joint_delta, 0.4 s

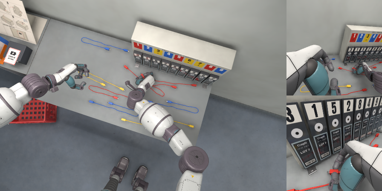R joints 66 4 -97 69 9 -67 146, 759 208 4, 39 44 -80, 75 -66 0, 2, tips 24 39 133, 28 68 135, 9 54 80. L joints 60 93 -72 114 94 -25 40, 552 434 268, 6 -60 -80, -98 -19 6, 13, tips 24 -35 133, 26 -81 135, 8 -54 93. Torso joints 567. Base. Camera 463 57 1286, 14 7 -99, 43 -90 -1

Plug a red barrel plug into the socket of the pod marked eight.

R516510504531515480493498t500506498i500496497m500501499 L500499500499500500500501t500500500i500500500m500500500 B500500500
